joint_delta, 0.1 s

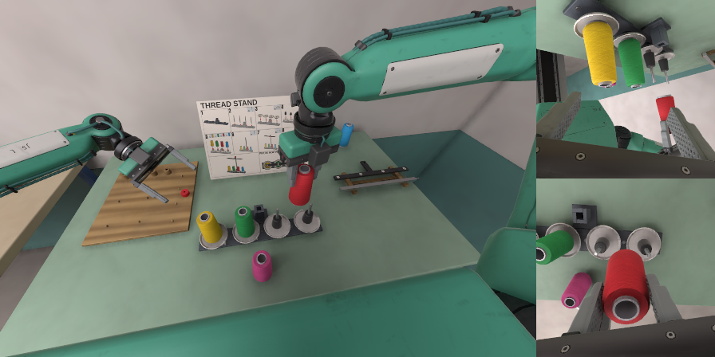R joints 126 41 -105 129 117 -82 69, 398 -137 1013, 1 -1 -100, 24 -97 1, 47. L joints 91 57 -94 103 -31 77 -108, 481 175 958, -47 -72 -51, 68 -66 31, 100. Torso joints 529. Base. Camera 133 -12 1319, 66 -11 -74, -16 -99 0

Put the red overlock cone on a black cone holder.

R484428510477497530529490
